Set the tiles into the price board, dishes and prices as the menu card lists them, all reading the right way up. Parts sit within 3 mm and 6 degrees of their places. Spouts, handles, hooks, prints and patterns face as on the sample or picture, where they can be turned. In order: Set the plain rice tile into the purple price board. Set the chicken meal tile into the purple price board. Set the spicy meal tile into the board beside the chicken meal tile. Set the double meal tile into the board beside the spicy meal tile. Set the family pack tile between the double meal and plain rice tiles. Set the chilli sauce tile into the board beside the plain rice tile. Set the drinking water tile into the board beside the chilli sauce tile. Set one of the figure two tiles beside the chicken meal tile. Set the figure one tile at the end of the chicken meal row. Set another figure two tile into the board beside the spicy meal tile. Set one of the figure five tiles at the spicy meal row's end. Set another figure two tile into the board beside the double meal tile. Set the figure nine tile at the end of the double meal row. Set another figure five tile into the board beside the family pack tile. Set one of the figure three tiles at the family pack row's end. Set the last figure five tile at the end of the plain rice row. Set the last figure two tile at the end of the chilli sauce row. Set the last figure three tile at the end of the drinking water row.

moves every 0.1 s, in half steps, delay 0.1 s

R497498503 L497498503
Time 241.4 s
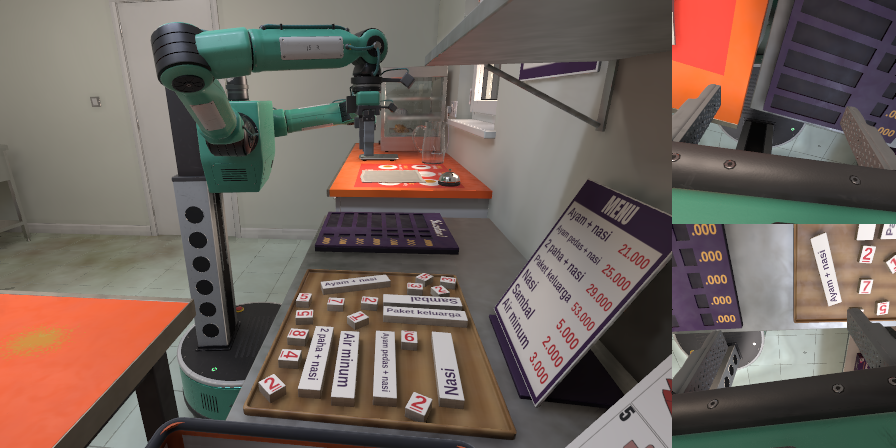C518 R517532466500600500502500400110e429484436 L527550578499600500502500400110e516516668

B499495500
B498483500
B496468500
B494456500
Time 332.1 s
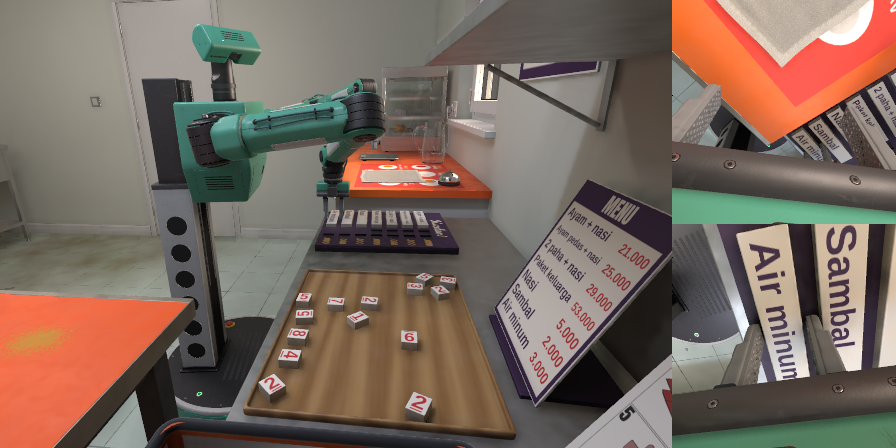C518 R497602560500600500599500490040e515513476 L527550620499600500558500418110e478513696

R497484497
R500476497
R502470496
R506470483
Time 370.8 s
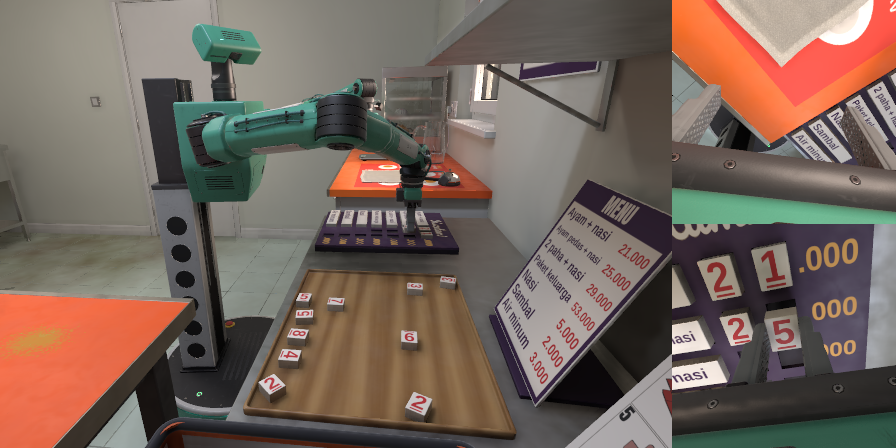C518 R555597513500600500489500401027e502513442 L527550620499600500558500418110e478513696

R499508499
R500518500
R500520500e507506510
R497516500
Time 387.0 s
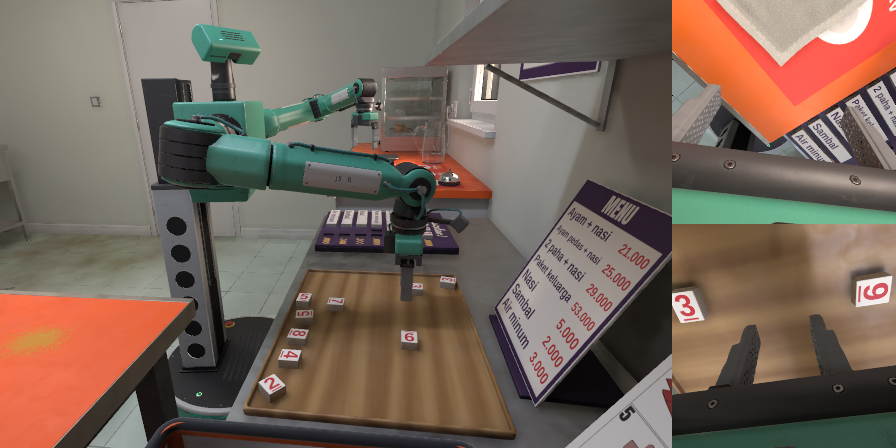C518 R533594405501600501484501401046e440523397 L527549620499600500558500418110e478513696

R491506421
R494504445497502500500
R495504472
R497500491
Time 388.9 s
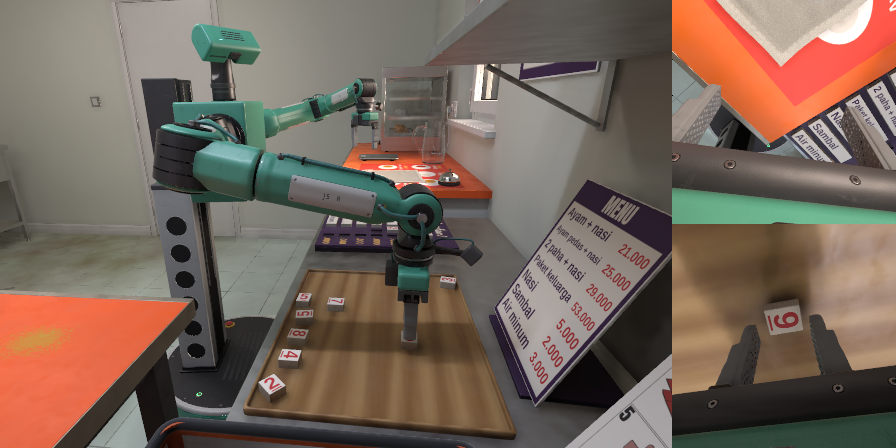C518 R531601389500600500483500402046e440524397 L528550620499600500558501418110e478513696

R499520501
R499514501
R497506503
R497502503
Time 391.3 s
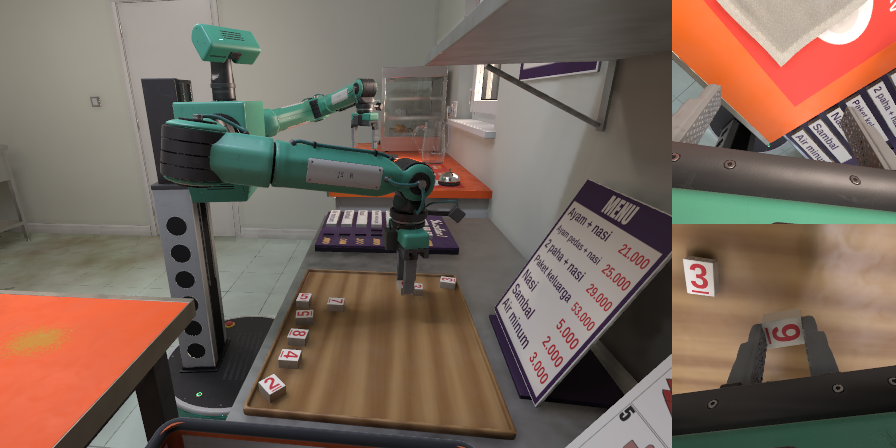C518 R534593422500600500522500402033e445521398 L528550620499600500558501418110e478513696

R509498623503454500500e553484518
R509498623501454501500e560480523
R509496623500454500500e569484529
R509498623500454500500e568482532
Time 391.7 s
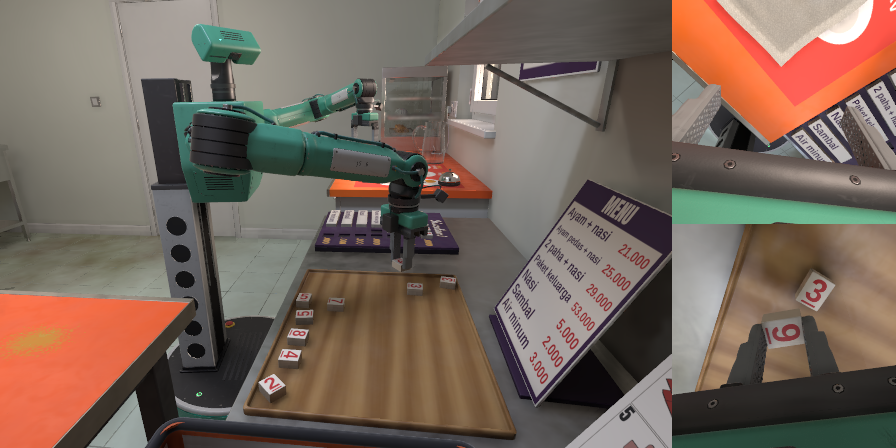C518 R537593448500600500554500416033e457518403 L528549620499600500558501418110e478513696

R508498622501454499500e577484540
R508498625500452500500e578484545
R509498623500452500500e582488552
R508498622503454500500e580488559
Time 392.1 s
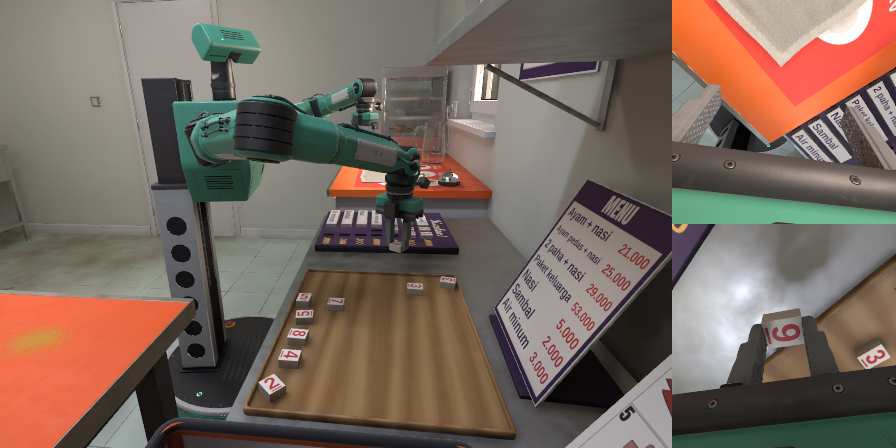C518 R539593475500600500581500441033e474514413 L527550620499600500558501418110e478513696

R508500622503454500500e579490563
R509502621500454500500e581490574
R510506615500456500500
R507508606501458499500
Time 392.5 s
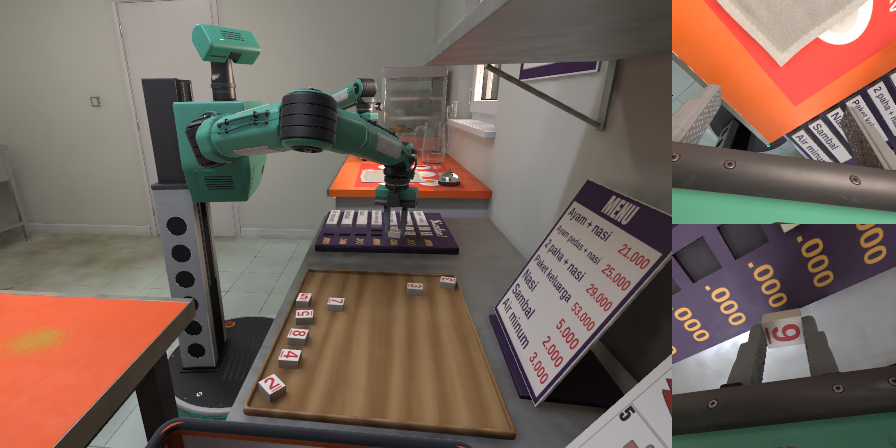C518 R541594501500600500596500471033e490512427 L527550620499600500558501418110e478513696

R505510584501468499500
R503510558501478499500
R502508531500488500500
R500504511
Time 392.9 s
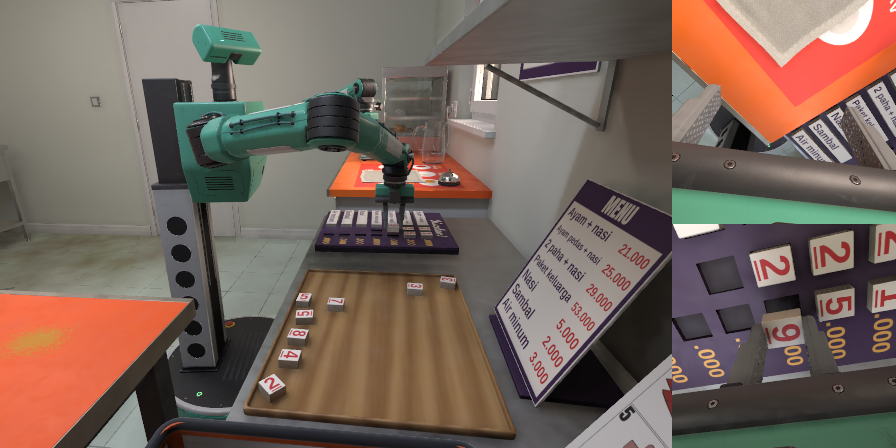C518 R542596515500600500599500489033e498514437 L528550620499600500558500418110e478513696

hold
R497498500501500499500
hold
hold
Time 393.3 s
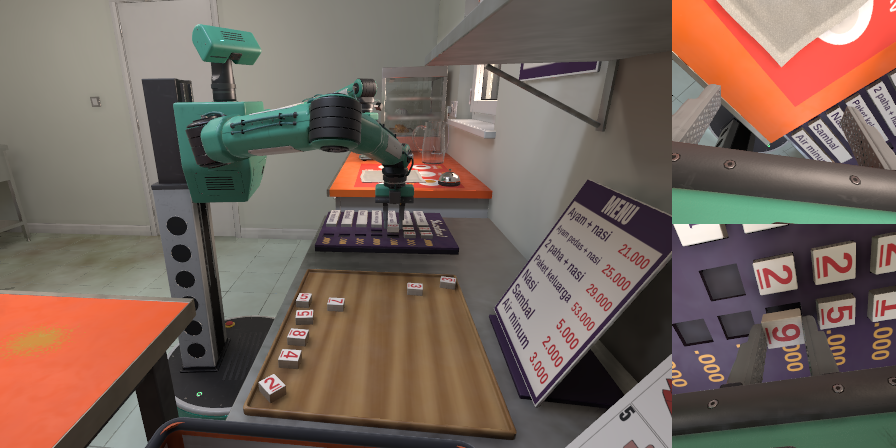C518 R542596515500600501599500490033e498514437 L527550620499600500558500418110e478513696

hold
hold
R499500496
Re501498501
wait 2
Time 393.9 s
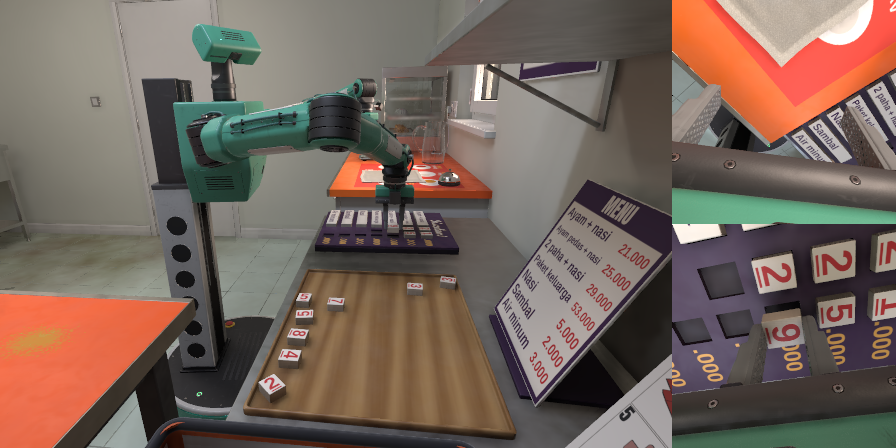C518 R542596515500600501599500490033e498513437 L528550620499600500558500418110e478513696

hold
hold
R499508499
R500518500
R500522500
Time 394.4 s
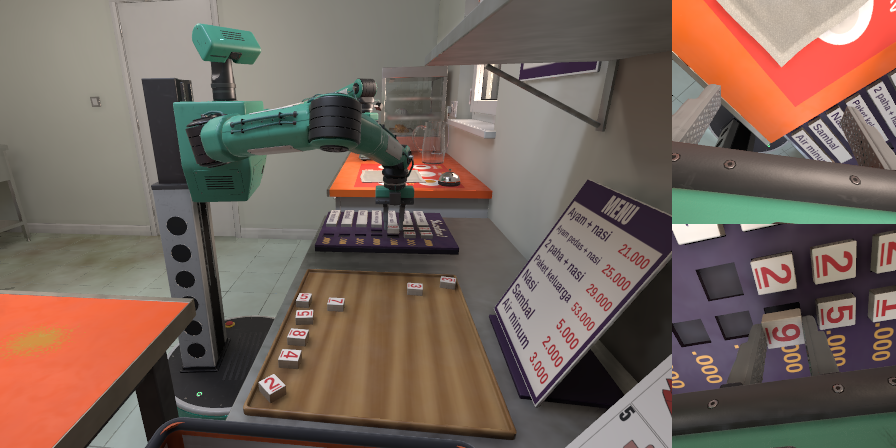C518 R542599515500600501599500490033e499515437 L527550620499600500558500418110e478513696

R499518499
R497514500
R497510500
hold
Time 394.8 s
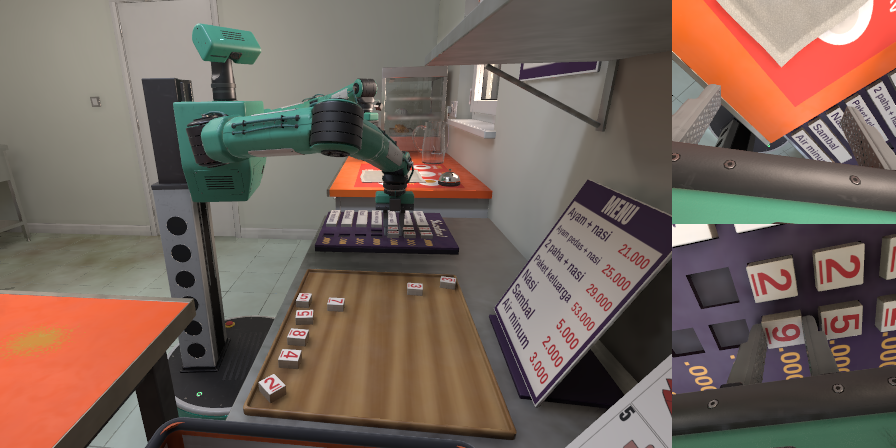C518 R542602515500600501599500490033e499517438 L527550620499600500558500418110e478513696

hold
R499500499500500500510
R499500499500500500507
hold
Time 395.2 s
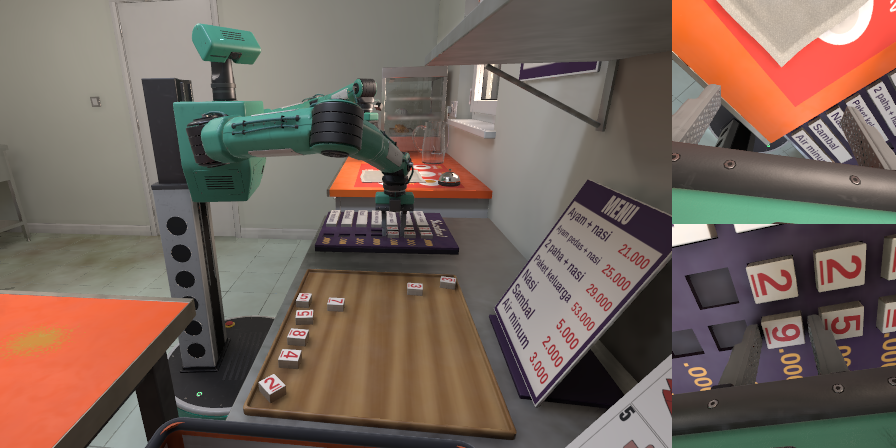C518 R542602515500600500599500490040e499517438 L528550620499600500558500418110e478513696

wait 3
R499492499
R499484499
R497476500
R494470497e497482500
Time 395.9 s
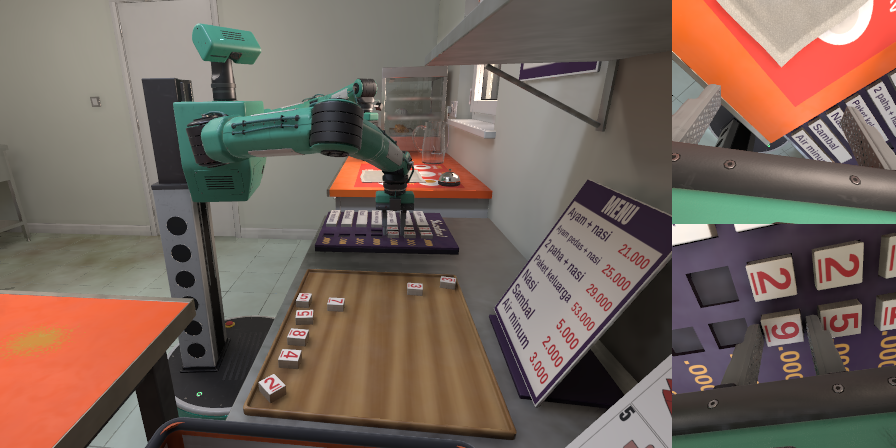C518 R542600515500600500599500490040e499516437 L528550620499600500558500418110e478513696

R488468484
R477472467
R458480441
R444490418500502500500
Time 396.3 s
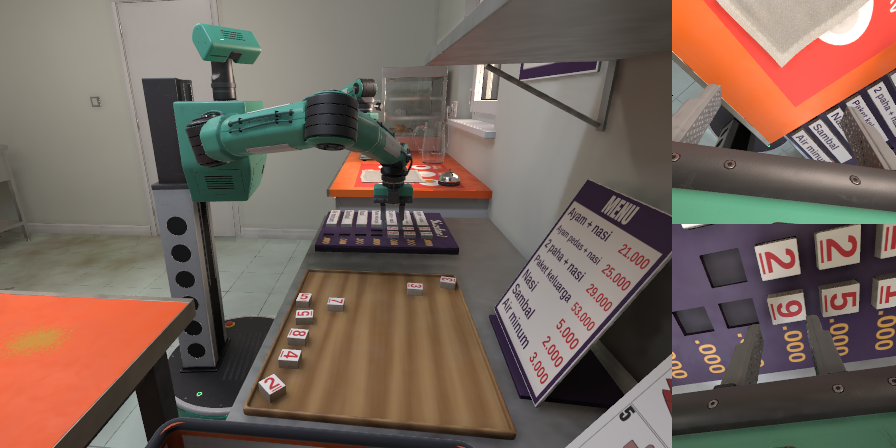C518 R539594510500600500599500490040e493512430 L528550620499600500558500418110e478513696

R431496400e419504420
R425498392500502500500e401508412
R424498390500502500500e388518413
R422498389499502501500e379522422
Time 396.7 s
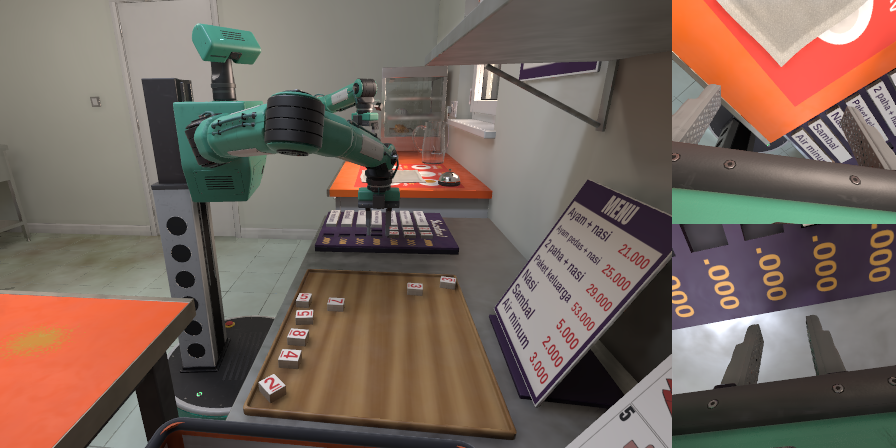C518 R524594488501600501599499488040e471515410 L527549620499600500558500418110e478513696

R424500390499502501500e372530431
R425498389499502501500e364538441
R424498390499502501500e356544452
R422500389
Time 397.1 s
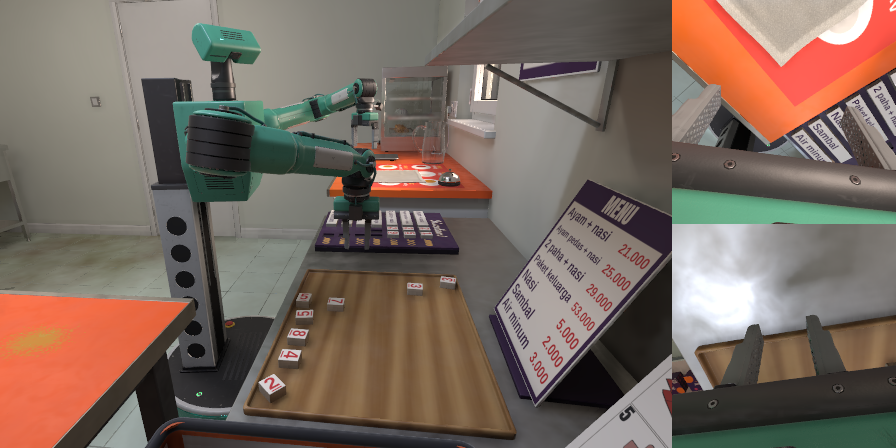C518 R508594464501600501599500487040e440523397 L528549620499600500558500418110e478513696

R422502389499502501500
R425502389499504501500
R428504395e368556509
R433506403e381550517
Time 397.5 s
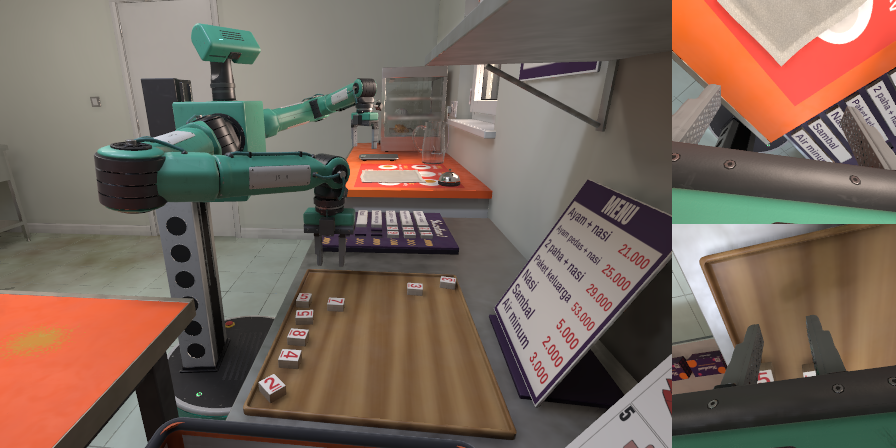C518 R492594440500600501599500485040e407536396 L527549620499600500558500418110e478513696

R447508424e413538519
R462506445499502501500e442520514
R480504470
R493502487
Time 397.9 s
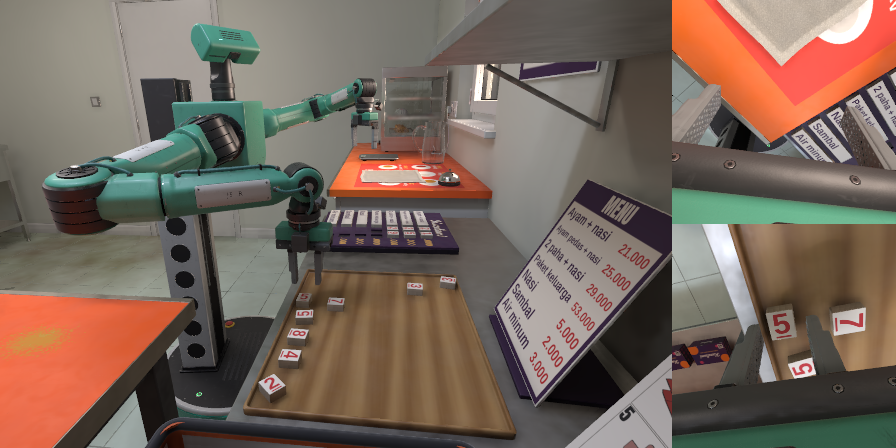C518 R482596426500600501599500484040e393541399 L527549620499600500558500418110e478513696

hold
hold
hold
hold
hold
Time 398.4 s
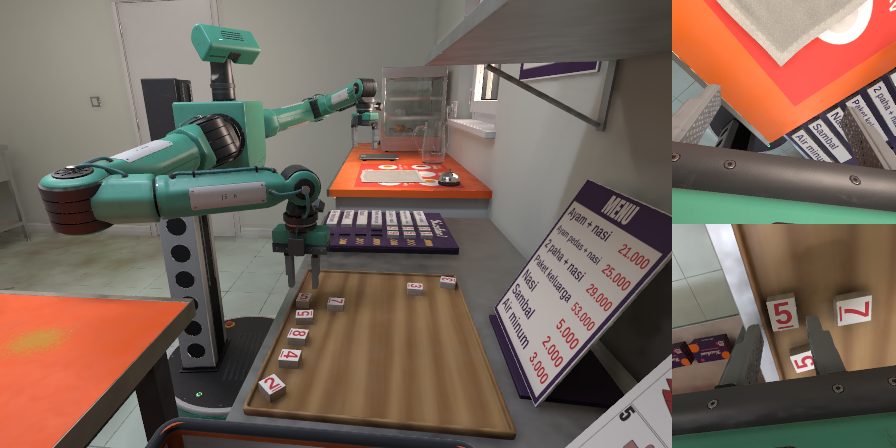C518 R481597425500600500599500484040e392541399 L528550620499600500558501418110e478513696

R497498503
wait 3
R499510501
R499522501
R499528501
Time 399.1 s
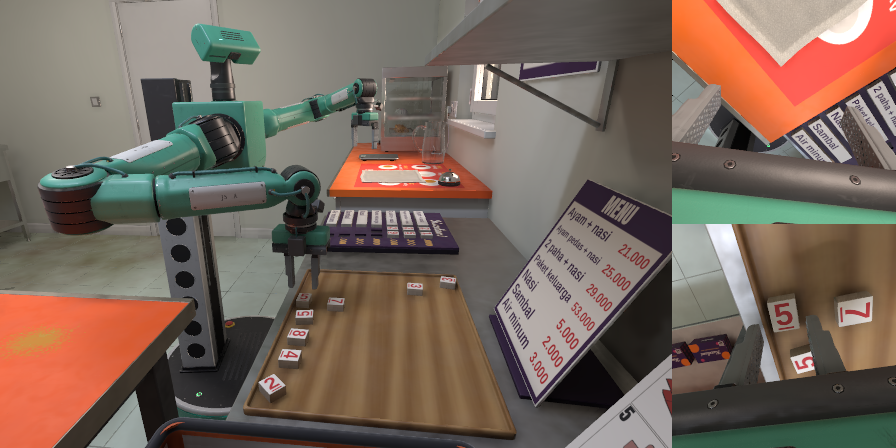C518 R481598425500600500599500484040e392541399 L527550620499600500558501418110e478513696

R499526501
R497522503
R499514501
R499508501
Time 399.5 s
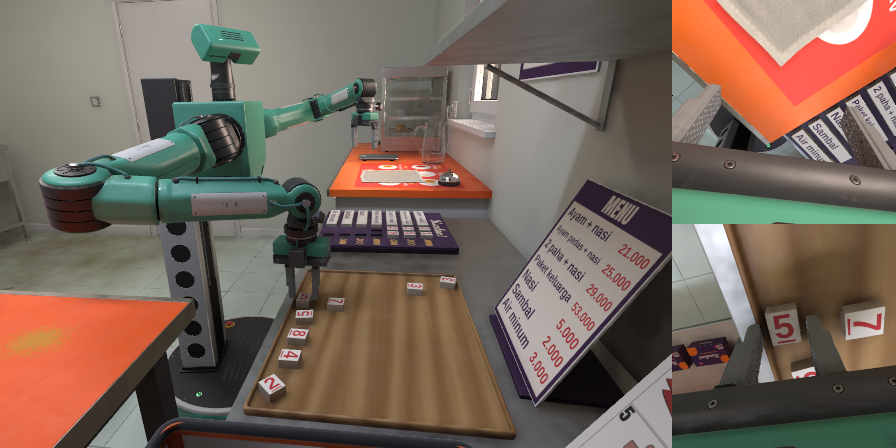C518 R481604425500600500599500484040e393540399 L527550620499600500558501418110e478513696

hold
R499500501
R499498501500500500460
Re500508500
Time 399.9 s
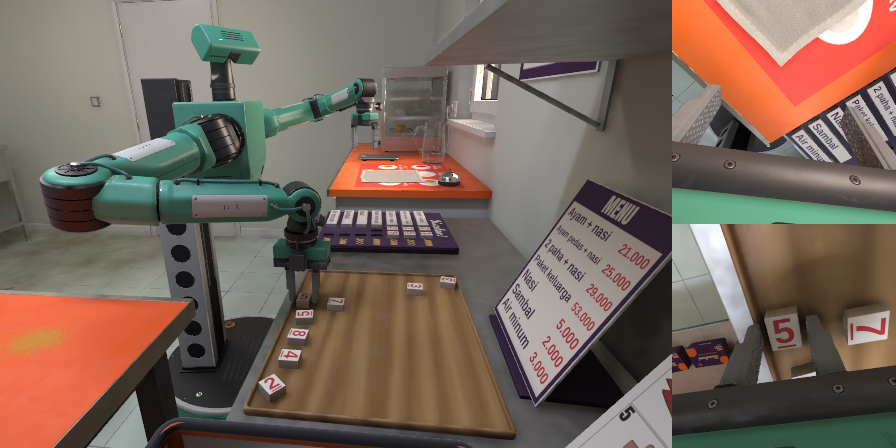C518 R481605425500600500599500484040e393540399 L527550620499600500558501418110e478513696

hold
hold
hold
hold
R499488501
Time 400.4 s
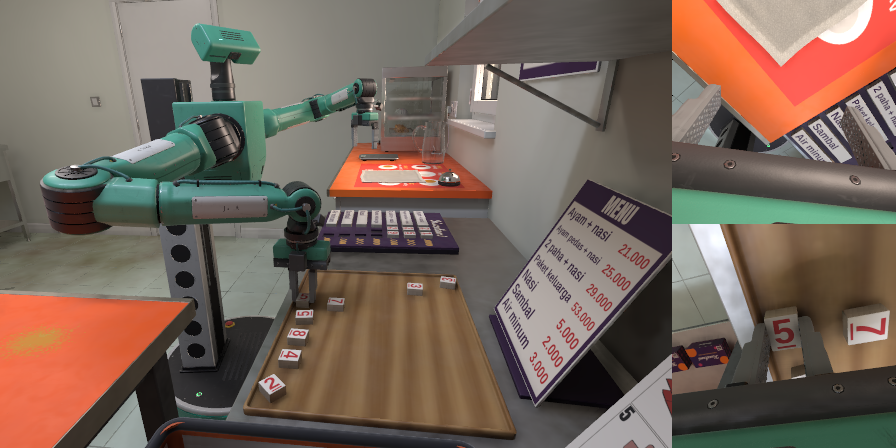C518 R481605425500600500599500484027e392541399 L527550620499600500558501418110e478513696

R499478501
R499466501
R500456506
R507456519500502500500
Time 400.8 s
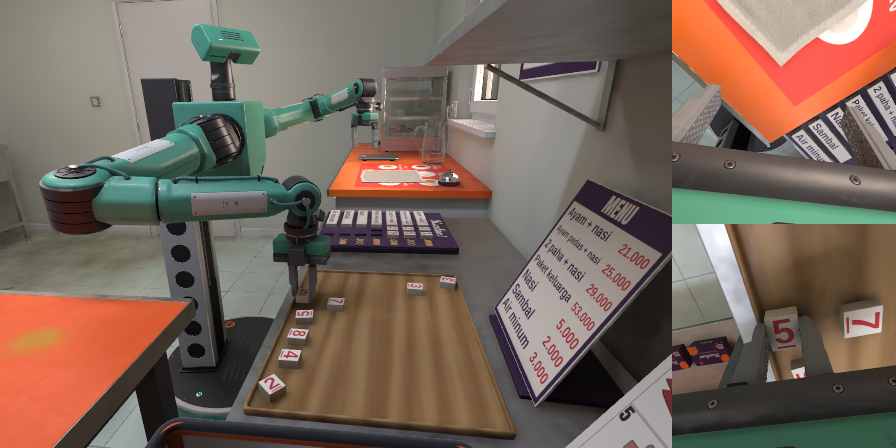C518 R482600425500600500599500484027e392541399 L527550620499600500558501418110e478513696

R516460534499508499500
R528474559500520500500
R537486583500532500500
R547494599500540500500
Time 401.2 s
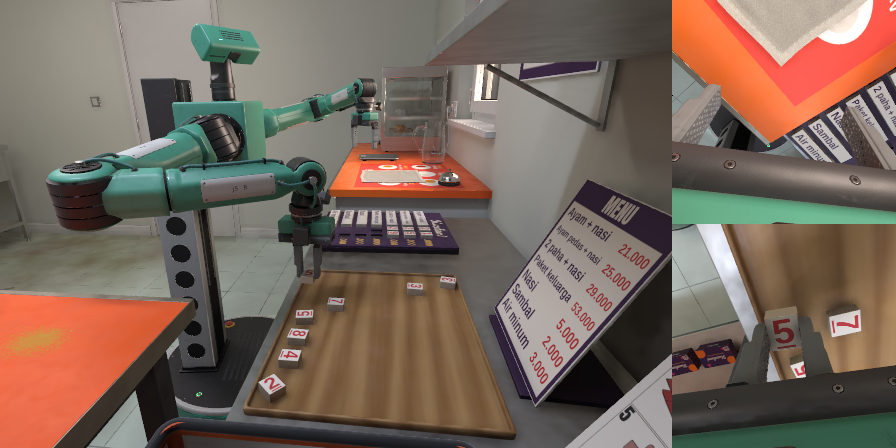C518 R486593434500600500596500473027e404536396 L527549620499600500558501418110e478513696

R551496609501546499500
R551498612501548499500
R552498613501548499500e647446515
R552498613501548499500e651442528
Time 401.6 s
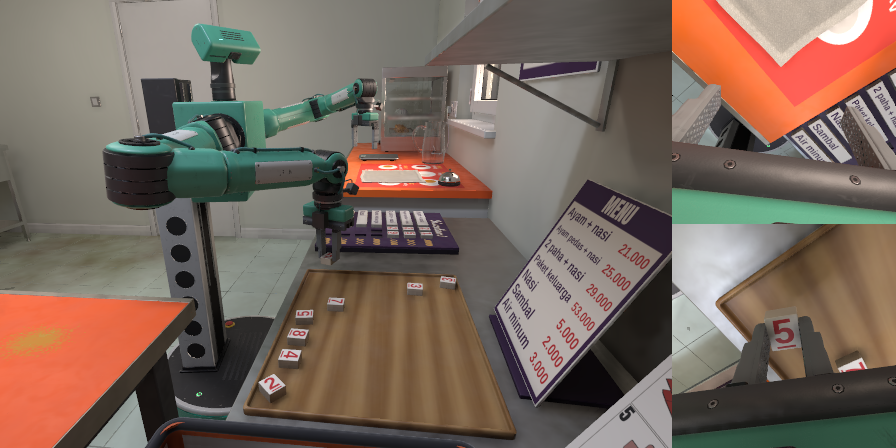C518 R497593458500600500582500443027e433525396 L528550620499600500558501418110e478513696

R554498612501550499500e650444542
R551498612500550500500e644454553
R552498613501548499500e640460569
R554498612501548499500
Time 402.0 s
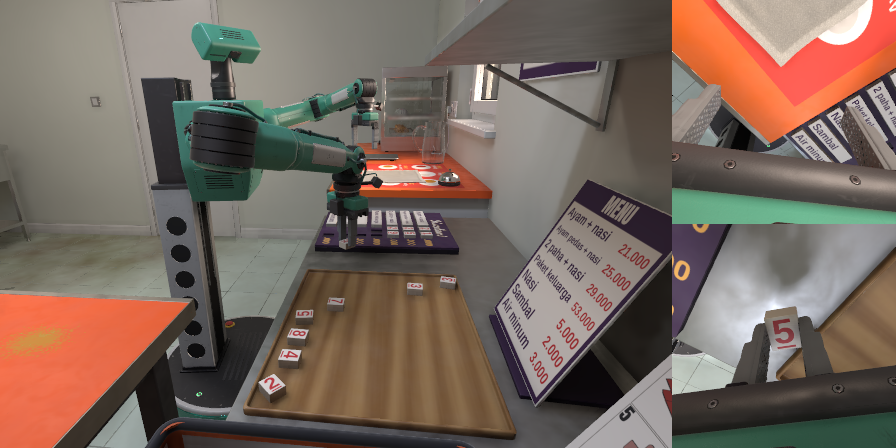C518 R509593482499600499556500417027e465515407 L528550620499600500558501418110e478513696

R554496612501550499500
R552500610501550499500
R552502610501548499500e601488595
R551506606501548499500e589492597
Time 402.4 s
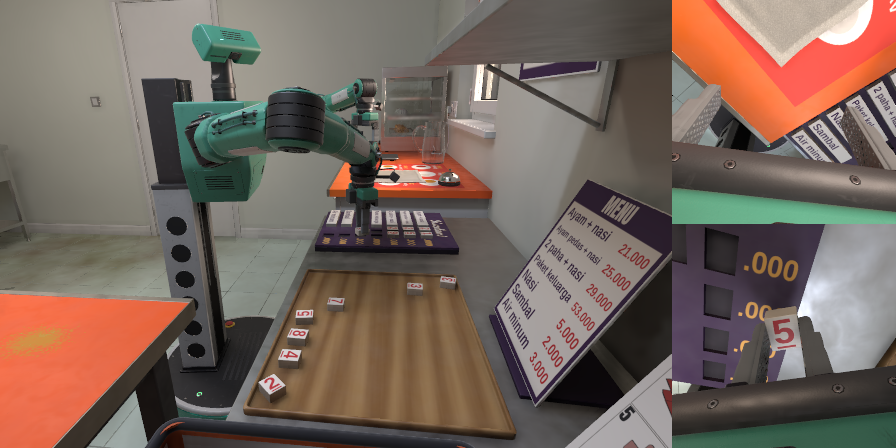C518 R520593506499600500523500403027e489511426 L528550620499600500558501418110e478513696

R547508599501544499500e575500591
R537510577501534499500
R525510553501524499500
R513508526501514499500
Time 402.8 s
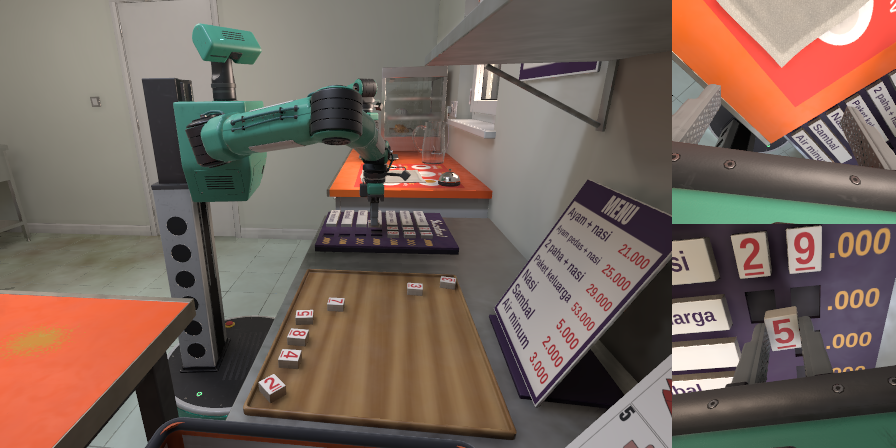C518 R530595525499600500494500400027e502511442 L528550620499600500558500418110e478513696

R505504509
hold
hold
hold
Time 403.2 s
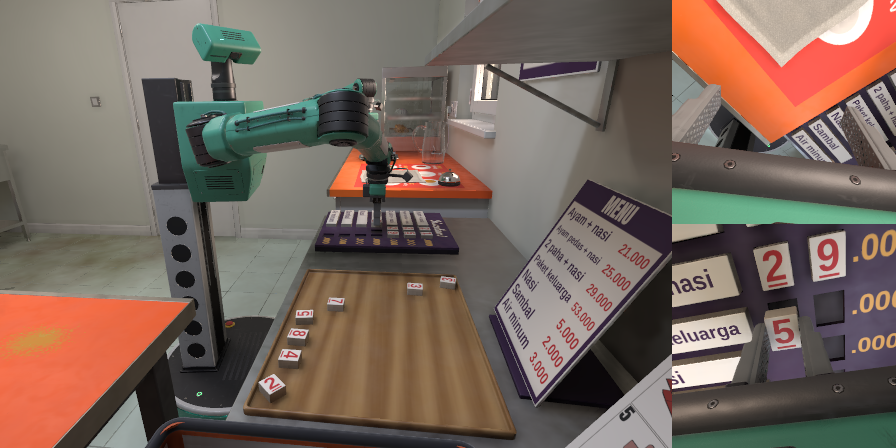C518 R531596528500600501490501401027e503512444 L527550620499600500558500418110e478513696

hold
hold
R497500497
hold
hold
R499498499
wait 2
R499508499
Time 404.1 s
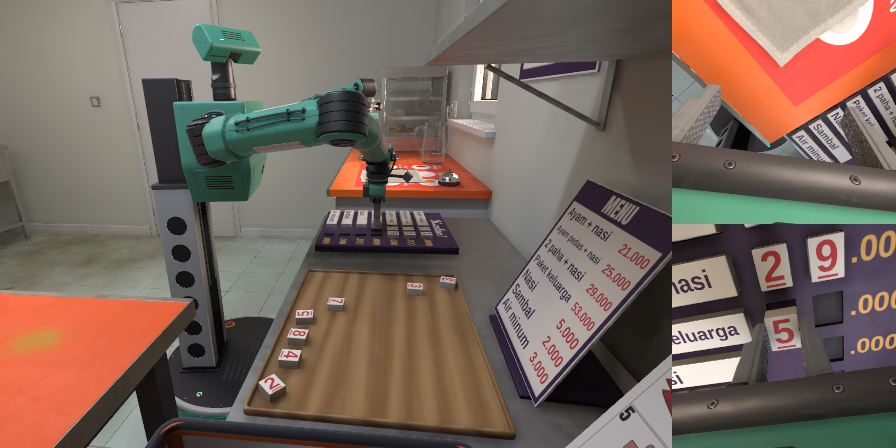C518 R531597527500600501490500401027e502512443 L527550620499600500558500418110e478513696

R499518499
R497520500
R497518500
R497514500
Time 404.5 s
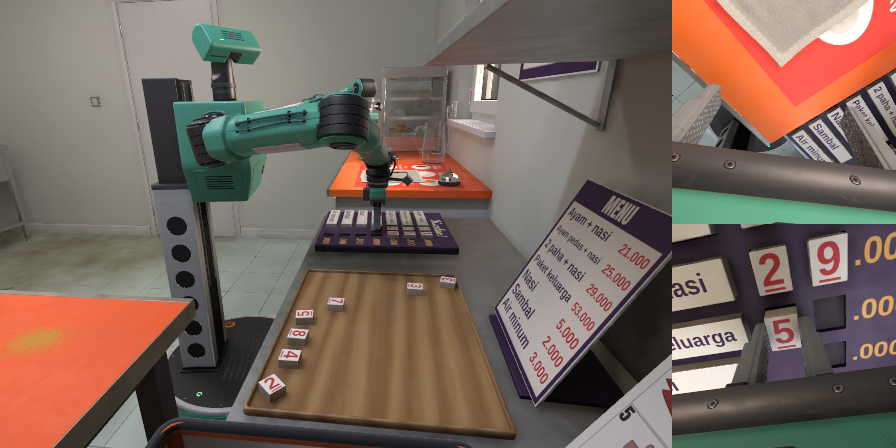C518 R531600527500600500490500401027e503514444 L528550620499600500558500418110e478513696

R499510499
hold
hold
hold
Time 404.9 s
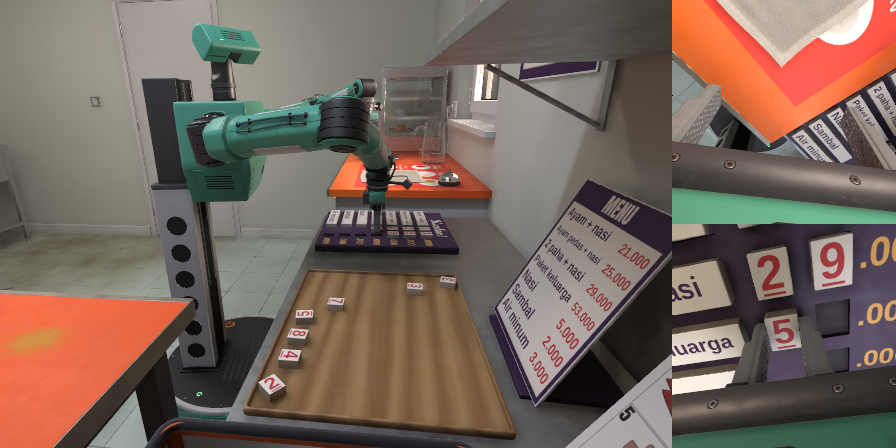C518 R531602527500600501490501401027e503515444 L527550620499600500558500418110e478513696

R497500500500500500510
R497500500500500500507
hold
hold
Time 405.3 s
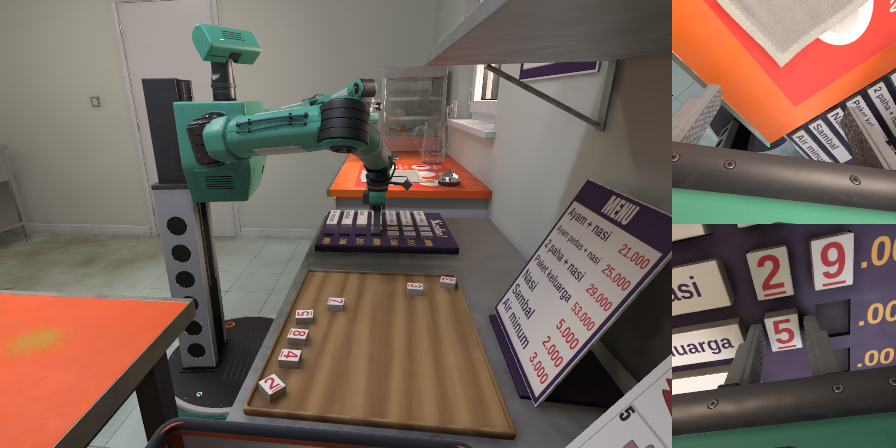C518 R531602527500600501490501401034e503515444 L528550620499600500558500418110e478513696

hold
R500498500
hold
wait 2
R499492499
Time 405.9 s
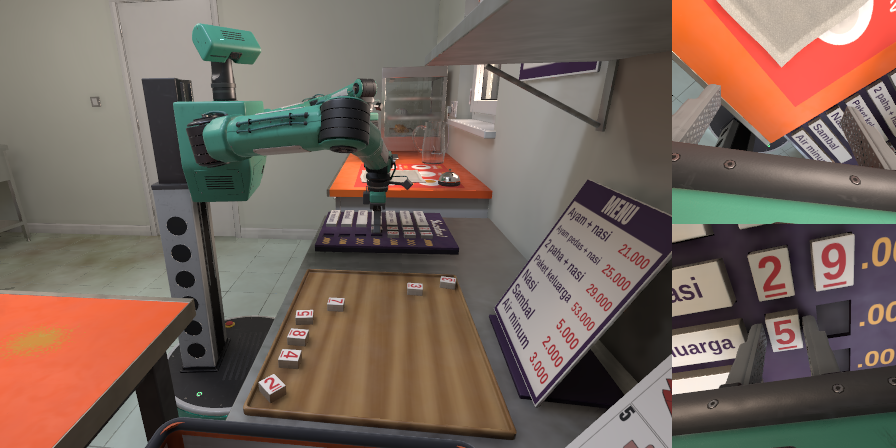C518 R531602527500600501490501401034e503515444 L528550620499600500558500418110e478513696

R499484499
R499476499e497482500
R499470496500502500500e496482498
R505468482500506500500e489486486
